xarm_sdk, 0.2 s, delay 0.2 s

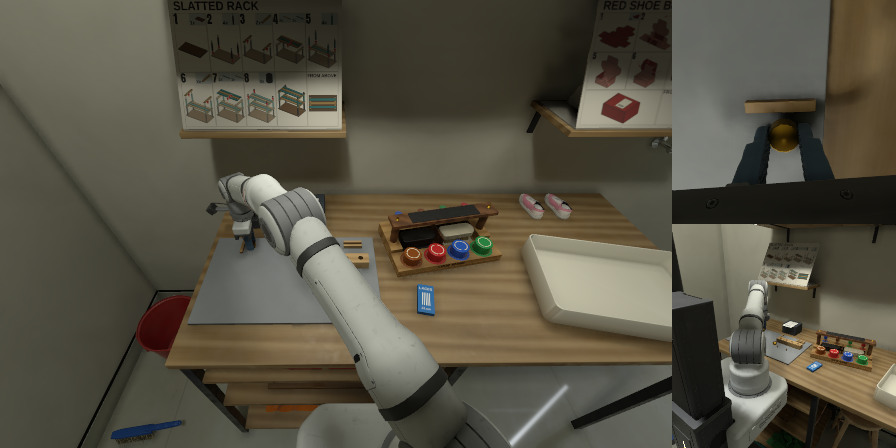R 650 427 25, 0 0 -100, 100 6 0, 25. Base. Head 0 44. Camera 6 150 733, 72 0 -69, 0 -100 0
arm.set_servo_cartesian([650.4, 427.3, 25.4, -179.8, 0.0, 93.6])
arm.set_gripper_position(196)
base.move(0.0, 0.0, 0.0)
head.move(0.0, 44.0)

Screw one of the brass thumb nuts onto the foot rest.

arm.set_servo_cartesian([652.0, 401.8, 80.3, -179.8, 0.0, 93.1])
arm.set_gripper_position(118)
